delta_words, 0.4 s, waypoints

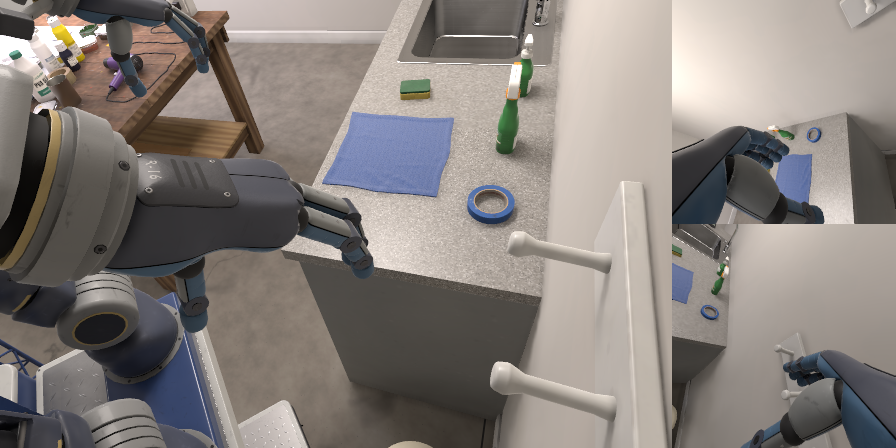R -80 221 149, 0 100 0, 90 0 44, 81, tips 13 -10 103, 18 89 104, 3 90 105, -11 90 102. L -241 254 469, 0 100 0, -90 0 -44, 63, tips 13 -1 105, 18 -75 106, 3 -78 105, -11 -78 102. Camera 894, -14 76 64, 98 18 0

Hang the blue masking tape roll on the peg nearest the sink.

L right 71 down 57 away 40 tipaway 1 tipright 1 close 22t500489500i500509500m500512500r500512500
